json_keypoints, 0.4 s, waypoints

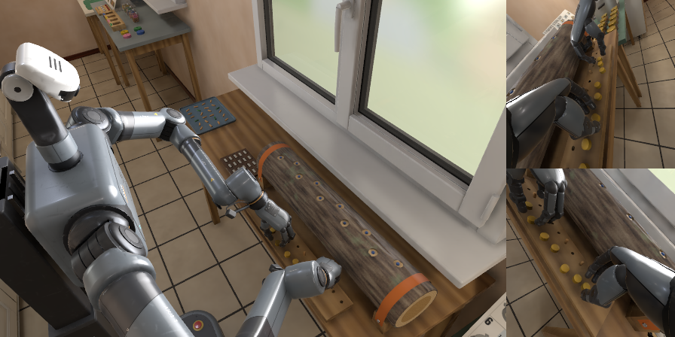R 503 -273 902, 0 0 -100, 89 46 0, 22, tips 17 27 124, 25 66 125, 6 66 124, -13 40 67. L 473 -80 902, 0 0 -100, -60 80 0, 23, tips 17 -27 124, 25 -66 125, 6 -67 124, -13 -40 67. Base. Camera 197 -682 1802, 26 69 -67, 90 -43 -10
{"right": {"points": [503.2, -272.6, 1022.2, 484.5, -282.6, 902.2, 522.1, -263.3, 902.2], "thumb": [17.1, 27.4, 123.7], "index": [25.3, 66.1, 124.6], "middle": [5.6, 66.4, 124.4], "ring": [-13.1, 40.2, 66.7]}, "left": {"points": [472.8, -80.4, 1021.8, 460.4, -62.8, 901.8, 486.3, -97.1, 901.8], "thumb": [16.7, -27.0, 123.6], "index": [25.3, -66.4, 124.6], "middle": [5.6, -66.5, 124.5], "ring": [-13.1, -40.4, 66.9]}, "base": [0.0, 0.0, 0.000]}

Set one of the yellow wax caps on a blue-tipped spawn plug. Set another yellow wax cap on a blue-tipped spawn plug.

{"right": {"points": [502.9, -272.8, 1011.9, 484.1, -282.9, 891.9, 521.9, -263.4, 891.9], "thumb": [17.1, 28.1, 123.4], "index": [25.4, 65.5, 124.8], "middle": [5.6, 66.9, 124.1], "ring": [-13.1, 40.6, 66.7]}, "left": {"points": [472.3, -80.9, 1011.7, 460.1, -63.4, 891.7, 485.8, -97.4, 891.7], "thumb": [16.6, -26.6, 123.7], "index": [25.2, -66.4, 124.4], "middle": [5.6, -66.6, 124.4], "ring": [-13.1, -40.3, 67.2]}}
